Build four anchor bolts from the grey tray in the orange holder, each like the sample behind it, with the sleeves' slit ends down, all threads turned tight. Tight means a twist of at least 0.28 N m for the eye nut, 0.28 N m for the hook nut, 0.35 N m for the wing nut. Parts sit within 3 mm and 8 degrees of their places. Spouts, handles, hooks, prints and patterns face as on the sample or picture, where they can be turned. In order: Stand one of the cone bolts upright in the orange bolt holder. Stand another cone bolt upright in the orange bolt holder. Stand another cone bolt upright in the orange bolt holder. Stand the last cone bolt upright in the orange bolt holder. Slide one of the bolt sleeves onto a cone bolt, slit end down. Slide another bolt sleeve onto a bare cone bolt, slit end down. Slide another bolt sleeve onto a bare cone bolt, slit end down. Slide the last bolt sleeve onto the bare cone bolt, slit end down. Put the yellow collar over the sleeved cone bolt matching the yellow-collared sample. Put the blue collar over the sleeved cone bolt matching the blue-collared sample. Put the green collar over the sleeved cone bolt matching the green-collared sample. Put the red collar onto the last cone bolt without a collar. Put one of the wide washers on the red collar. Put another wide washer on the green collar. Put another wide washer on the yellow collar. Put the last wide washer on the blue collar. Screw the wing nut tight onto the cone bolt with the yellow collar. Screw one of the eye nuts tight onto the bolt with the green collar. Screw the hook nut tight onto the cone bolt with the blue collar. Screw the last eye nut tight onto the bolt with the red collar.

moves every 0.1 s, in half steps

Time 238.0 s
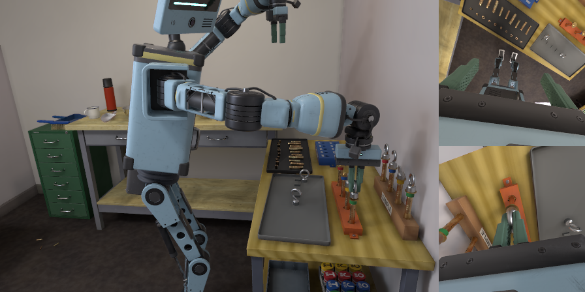C519 R587605457500600499406500535007e511542452 L556505596500600500510500401110e507483646

R500500503501612498500
R502500501501606498500
R502500501503592500500e500496500
R502500501501568498500
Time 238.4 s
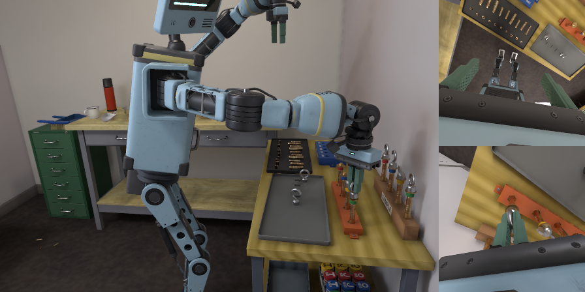C519 R587605457499600499453500588007e511542452 L556505596500600500510500401110e507483646

R502500501501538498500
R502500501501514498500
hold
hold
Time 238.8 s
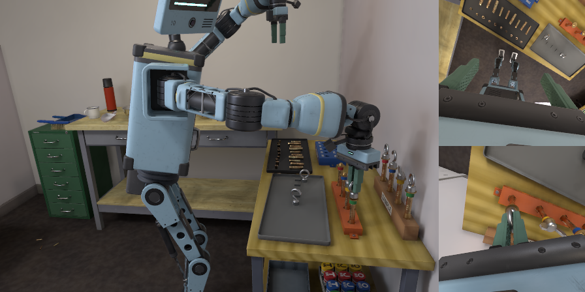C519 R587605457499600499463501593007e511542452 L556505596500600500510500401110e507483646

R502500501501500498540
R502500501501500498540
R500500500501500498538
hold
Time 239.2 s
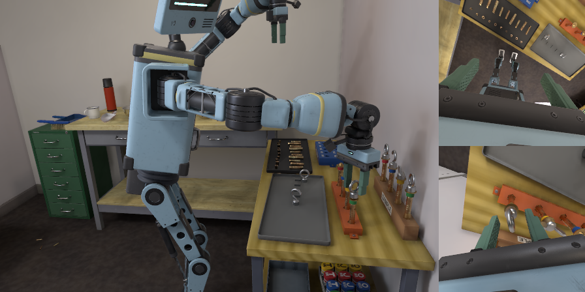C519 R587605457500600500463500593052e511542452 L556505596500600500510500401110e507483646

hold
hold
R500502500500496500500
R500502500500474500500
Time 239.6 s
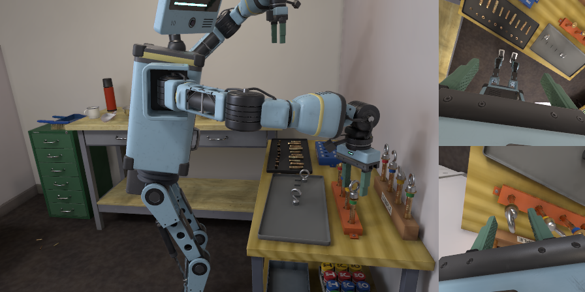C519 R587605457500600500460500592054e511542452 L556505596500600500510500401110e507483646

R500500500500448500500
R500498500500420500500
R500500500500400500500
R500500500500390500500e502496501
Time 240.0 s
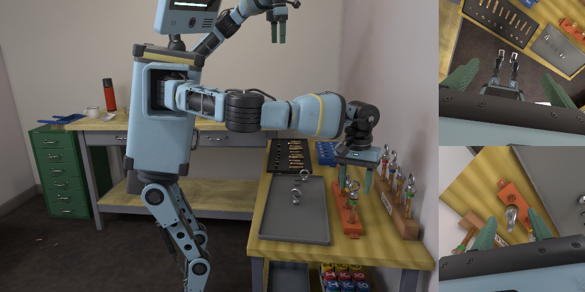C519 R587605457500600500414500551054e511543452 L556505596500600500510500401110e507483646

R498500499500390500500
R500500500500388500500
R500502500500390500500
R500500500500390500500e503496500
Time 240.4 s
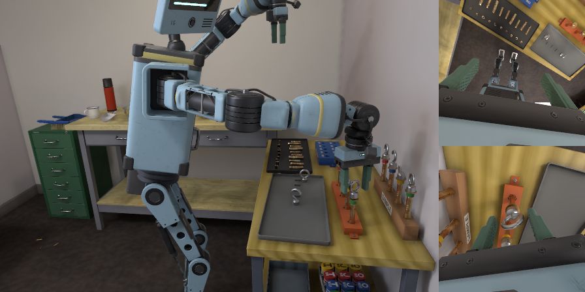C519 R587605457500600500404500472054e511543452 L556505596500600500510500401110e507483646

R498500499500390500500
R500500500500388500500
R500500500500388500500
R500500500500388500500
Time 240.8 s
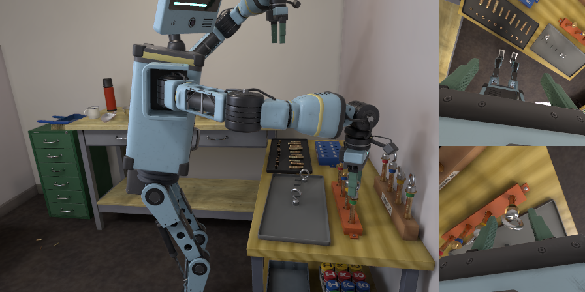C519 R587605457500600500456500410054e510542452 L556505596500600500510500401110e507483646

R500500500500388500500e502496501
R500500500500390500500
R502498501500390500500
R500502500499388502500
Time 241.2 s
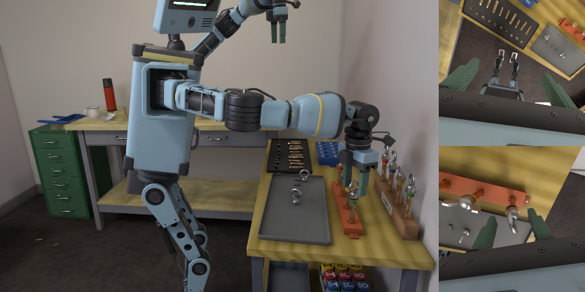C519 R587605457500600500536500407054e510542452 L556505596500600500510500401110e507483646

R500500500500388500500e503496500
R498500499500388500500
R498500499500388500500
R500500500500390500500
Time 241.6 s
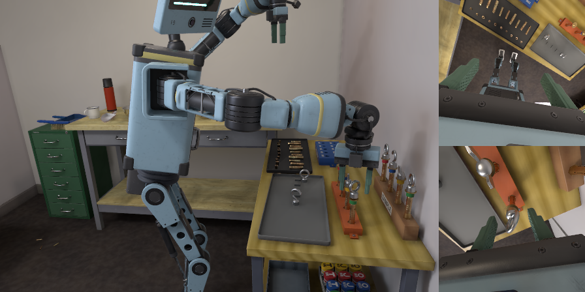C519 R587605457500600500593500463054e510542452 L556505596500600500510500401110e507483646

R502500501500390500500
R500500500500388500500e503496500
R500500500500388500500
R500500500500388500500
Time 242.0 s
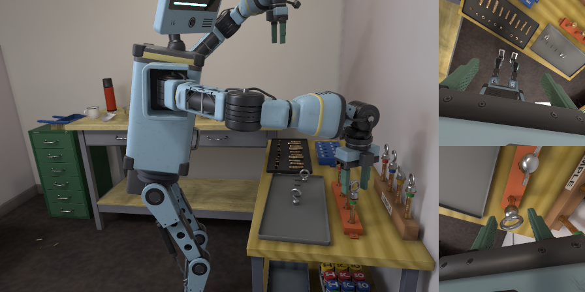C519 R587605457500600500590500543054e511542452 L556505596500600500510500401110e507483646

R500500500500388500500
R500500500500388500500e502496501
R500500500500392500500
R500498500500408500500
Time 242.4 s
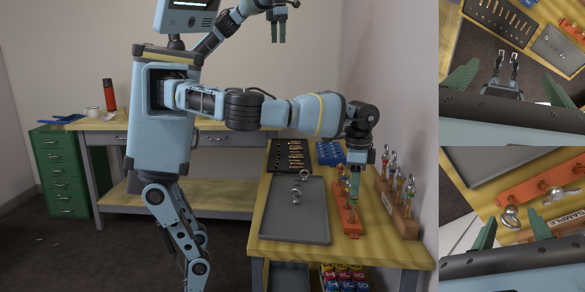C519 R587605457500600499532501595054e511542452 L556505596500600500510500401110e507483646

R500502500502432501500
R501500498500462500500
R500500500
hold
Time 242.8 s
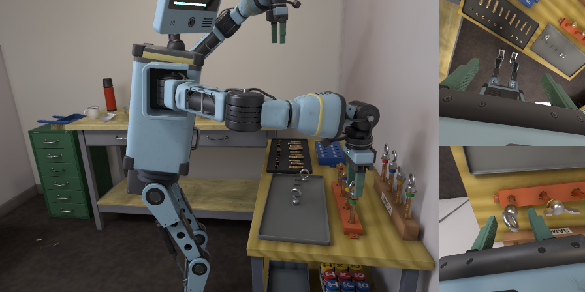C519 R587605457500600499508501600054e511542452 L556505596500600500510500401110e507483646

hold
R500500500502500501460
R500500500502500501460
R500500500500500500460
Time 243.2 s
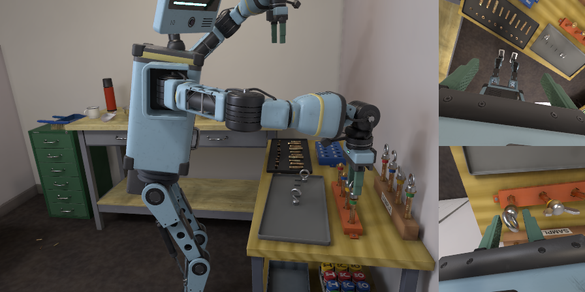C519 R587605457499600500508500600030e511542453 L556505596500600500510500401110e507483646

R500500500500500500462
hold
hold
R500500500500504500500
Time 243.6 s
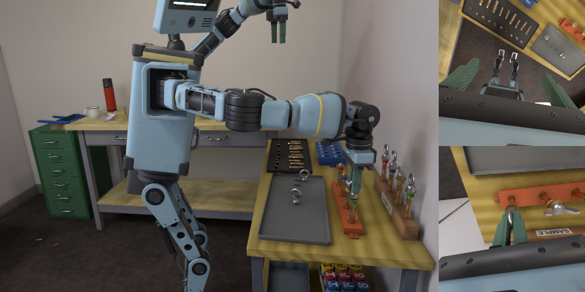C519 R587605457499600500509500600007e511542453 L556505596500600500510500401110e507483646

R500500500500526500500
R500500500500552500500
R500500500500580500500e501496498
R500500500498600499500
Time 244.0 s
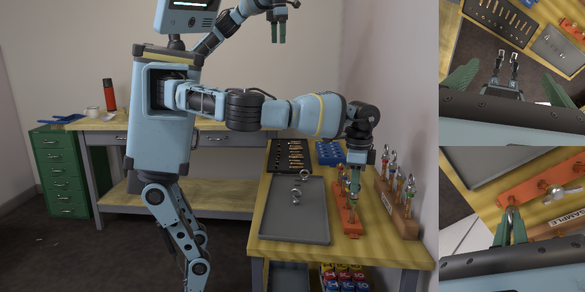C519 R587605457500600500551500586007e511542452 L556505596500600500510500401110e507483646

R500500500498610499500
R500500500500612500500
R500500500500610500500e502496501
R500500500500610500500
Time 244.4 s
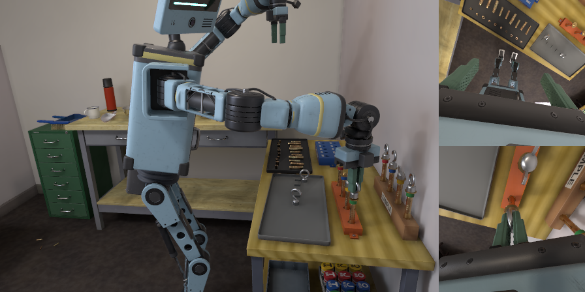C519 R587605457500600500598500522007e511542452 L556505596500600500510500401110e507483646

R500500500499612502500
R500500500499612502500
R500500500500612500500
R500500500500614500500e500496500
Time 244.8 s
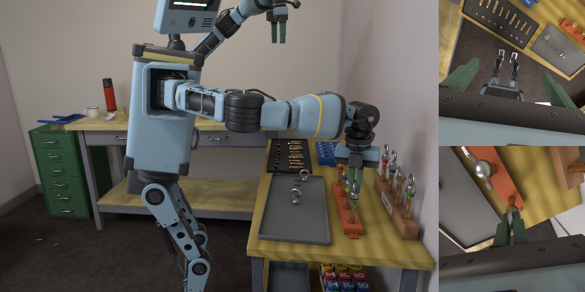C519 R587605457500600500582500442007e510543452 L556505596500600500510500401110e507483646

R500500500500612500500
R499500502500610500500
R499500502500612500500
R500500500502612501500e503496503
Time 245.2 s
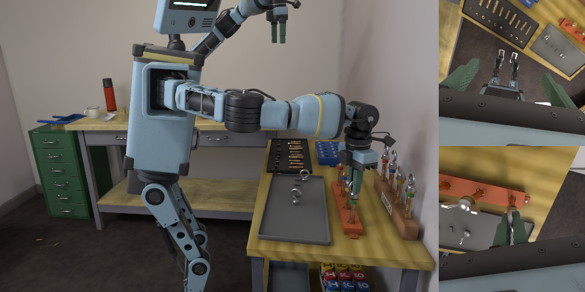C519 R587605457500600499513499401007e510543452 L556505596500600500510500401110e507483646

R500500500502612501500
R499500502502612501500
R499500502500610500500
R499500502500612500500
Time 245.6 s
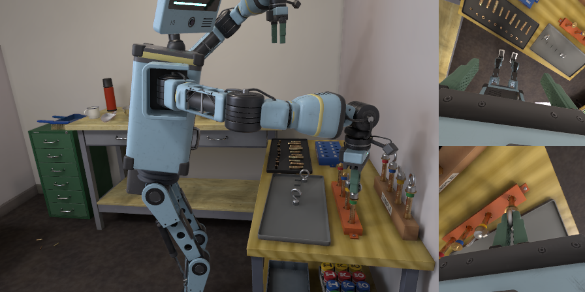C519 R587606457500600499436499423007e510542452 L556505596500600500510500401110e507483646

R499500502502612501500e503496500
R500500503502612501500
R500500503502612501500
R500500503501610498500
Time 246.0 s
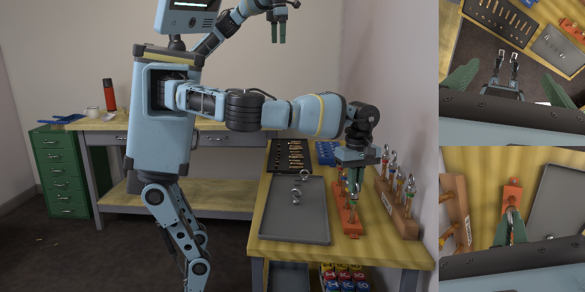C519 R587606457500600499400499494007e511542452 L556505596500600500510500401110e507483646

R499500502501612498500e500498500
R502500501501612498500
R502500501501610498500
R502500501501608498500
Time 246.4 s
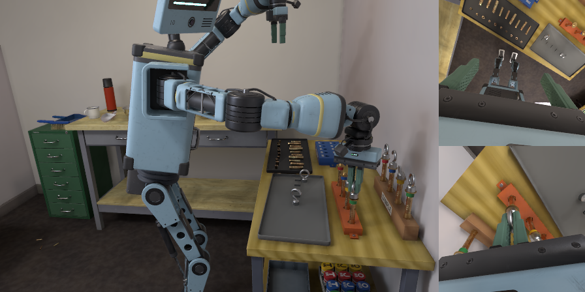C519 R587606457500600499428500569007e511542452 L556505596500600500510500401110e507483646

R502500501501590498500e500496497
R502500501501568498500
R502500501501538498500
R502500501501514498500
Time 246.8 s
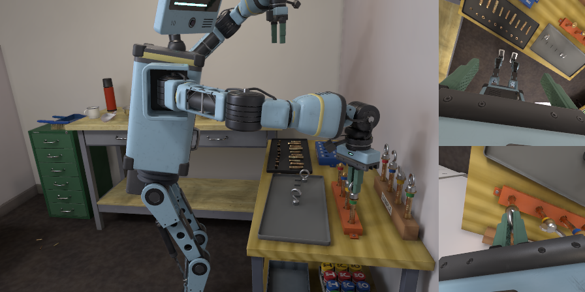C519 R587606457499600499462500593007e511542452 L556505596500600500510500401110e507483646

hold
hold
R502500501501500498540
R502500501501500498540
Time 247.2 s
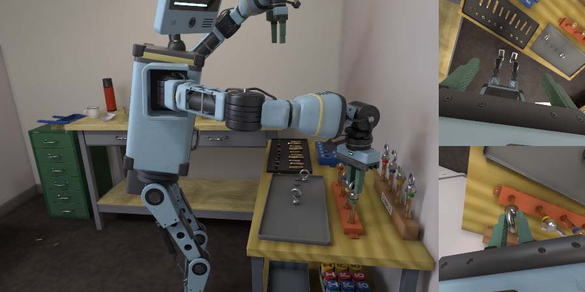C519 R587606457500600500463500593024e511542452 L556505596500600500510500401110e507483646

R500500500500500500538
hold
hold
hold
R498500499500496500500
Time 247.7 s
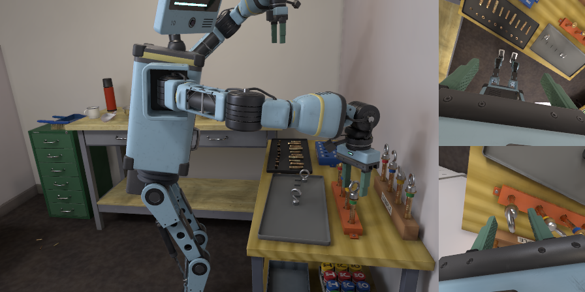C519 R587606457500600499463500593054e511542452 L556505596500600500510500401110e507483646

R498500499500474500500
R500502500500448500500
R500502500500420500500
R500500500502400501500
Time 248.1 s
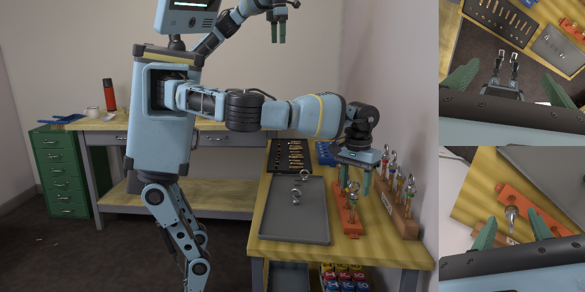C519 R587606457500600499433500574054e511543452 L556505596500600500510500401110e507483646

R500500500502392501500e502496501
R500500500500388500500
R500500500501388498500
R500500500501388498500
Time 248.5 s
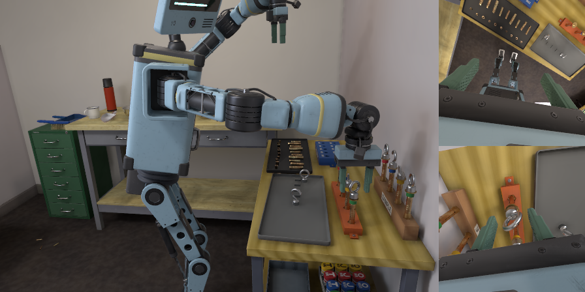C519 R587606457500600500400500502054e511542452 L556505596500600500510500401110e507483646

R500500500500388500500e502496501
R500500500500388500500
R502498501500390500500
R500502500500390500500
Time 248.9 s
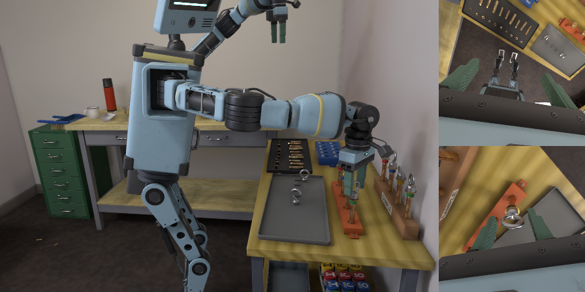C519 R587606457500600500431500428054e511542452 L556505596500600500510500401110e507483646

R500500500500388500500
R498500499500390500500e503496500
R500500500500388500500
R500500500500388500500
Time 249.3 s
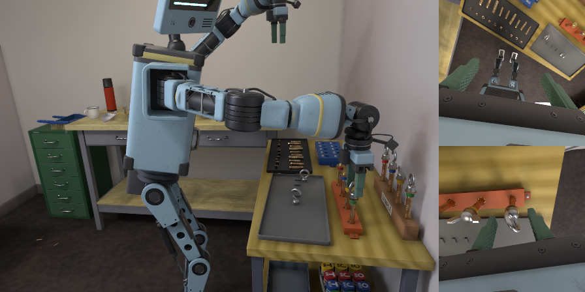C519 R587606457500600500506500400054e511542452 L556505596500600500510500401110e507483646

R500500500500390500500
R500500500500388500500e502496501
R500500500500388500500
R500500500500388500500
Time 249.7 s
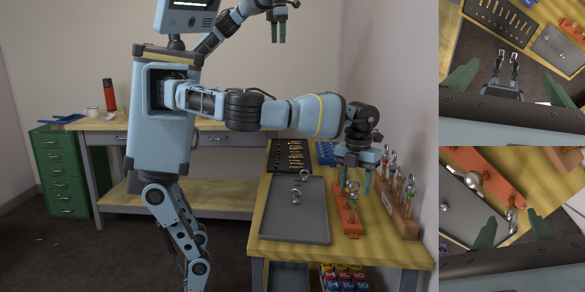C519 R587605457500600500577500437054e511542452 L556505596500600500510500401110e507483646

R500502500500388500500
R501500498500390500500
R500498500500390500500e501494498
R500500500500390500500
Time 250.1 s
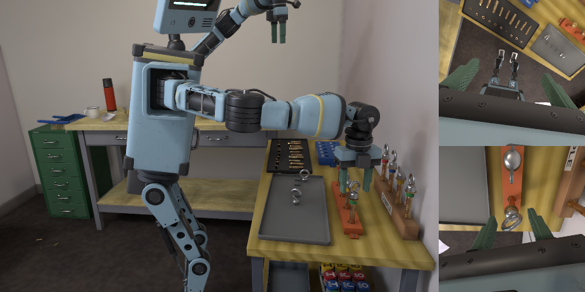C519 R587606457500600500599500514054e511542452 L556505596500600500510500401110e507483646

R500500500500388500500
R500498500500390500500
R500500500500388500500
R500500500500392500500e500496500
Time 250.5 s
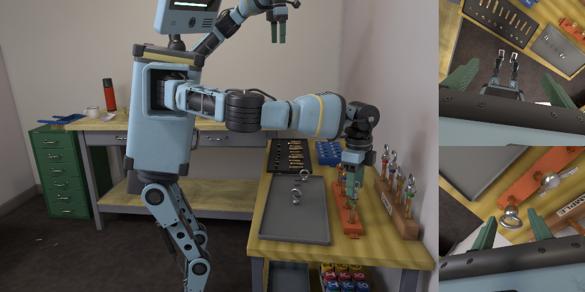C519 R587606457500600499557501582054e511543452 L556505596500600500510500401110e507483646

R500502500500408500500
R500500500500432500500
R500500500502462501500
R500500500
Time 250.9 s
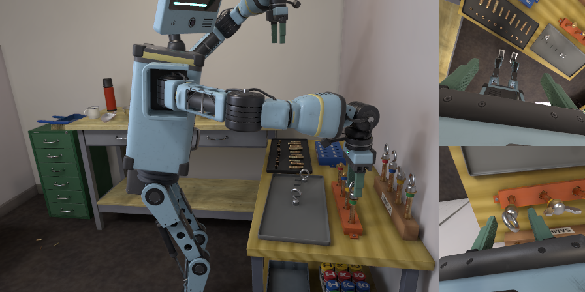C519 R587606457500600500509501600054e511542452 L556505596500600500510500401110e507483646

hold
hold
R500500500500500500460
R500500500500500500460
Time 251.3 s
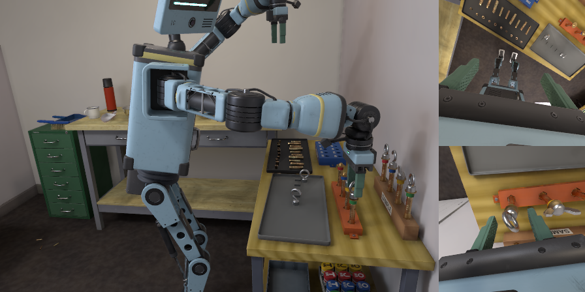C519 R587606457499600500508500600049e511542452 L556505596500600500510500401110e507483646

R500500500500500500460
R500500500500500500465
hold
hold
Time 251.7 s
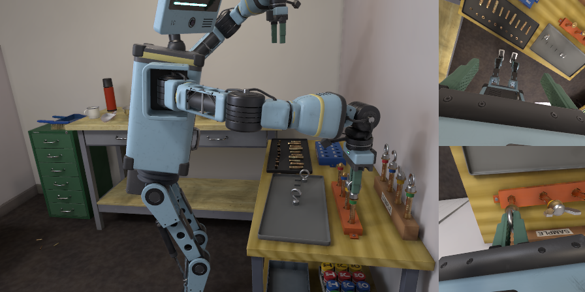C519 R587606457499600500508500600007e511542452 L556505596500600500510500401110e507483646

R500500500500504500500
R500500500500526500500
R500500500500552500500
R500500500500580500500e498496499
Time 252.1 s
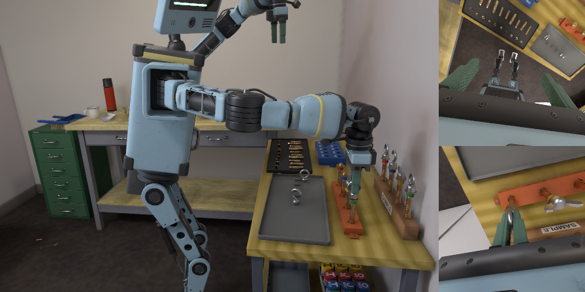C519 R587606457499600500528501596007e511543452 L556505596500600500510500401110e507483646

R500500500498600499500
R500500500498608499500
R500500500500610500500
R500500500500612500500e502496501
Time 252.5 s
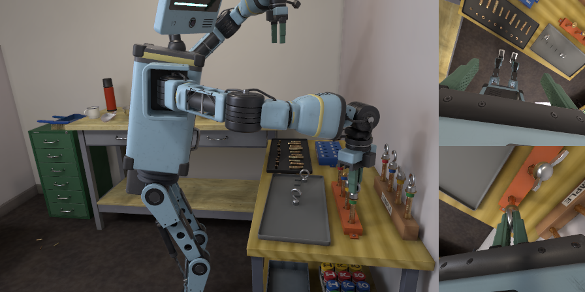C519 R587606457500600500587500550007e511543452 L556505596500600500510500401110e507483646

R502500501500612500500
R502500501500610500500
R500500500499612502500
R500500500500612500500
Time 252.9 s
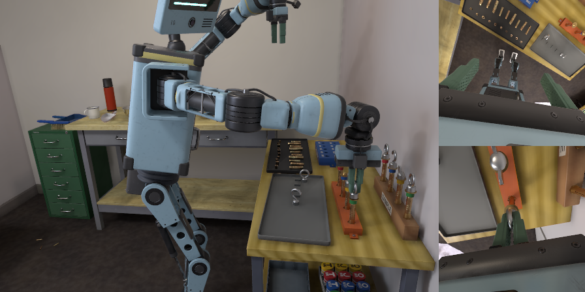C519 R587606457500600500595500470007e511543452 L556505596500600500510500401110e507483646

R500500500500612500500e500496500
R500500500500612500500
R499500502500612500500
R499500502500612500500
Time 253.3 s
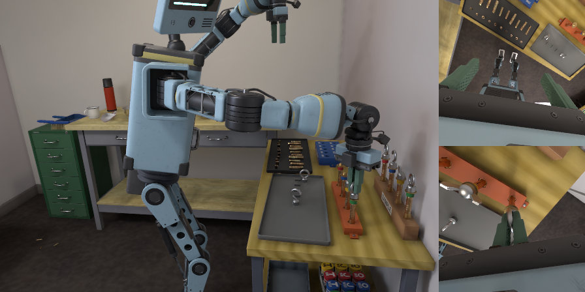C519 R587606457500600499543499410007e511543452 L556505596500600500510500401110e507483646

R500500500502612501500e502496501
R500500500502612501500
R499500502500610500500
R499500502500610500500
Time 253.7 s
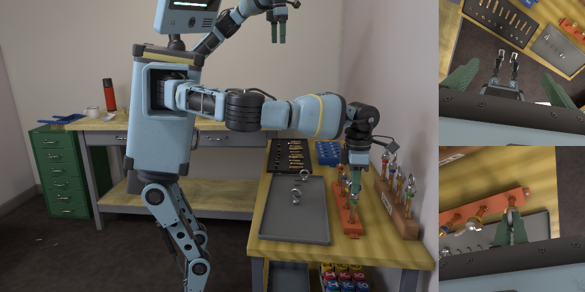C519 R587606457500600499463499407007e511542452 L556505596500600500510500401110e507483646

R499500502502612501500
R499500502502612501500e502496501
R499500502502612501500
R499500502503612500500
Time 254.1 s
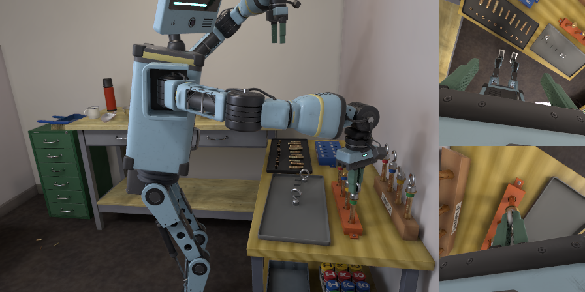C519 R587606457500600499407500464007e511542452 L556505596500600500510500401110e507483646

R500500503500612500500
R500500503500610500500e502496501
R502500501501612498500
R500500500503610500500
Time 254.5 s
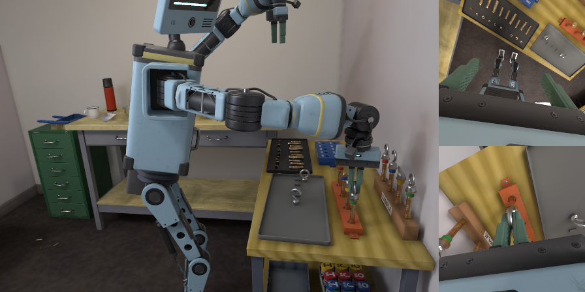C519 R587606457500600499411500545007e511542452 L556505596500600500510500401110e507483646

R500500500501608498500
R500500503501592498500
R502500501501568498500
R502500501501536498500
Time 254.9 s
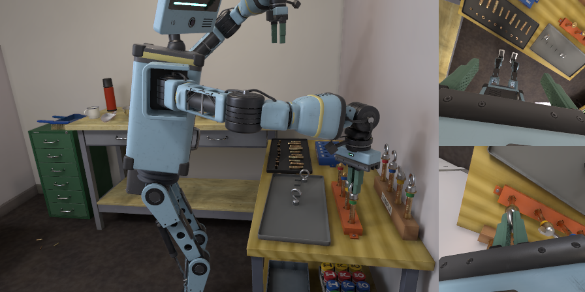C519 R587606457500600499457501590007e511543452 L556505596500600500510500401110e507483646

R502500501501512498500e500492500
hold
hold
R502500501501500498540
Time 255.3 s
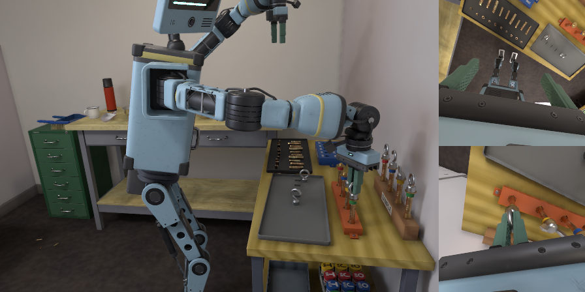C519 R587606457499600499462501593007e511542453 L556505596500600500510500401110e507483646

R502500501501500498540
R500500500500500500539
R498500499500500500500
hold
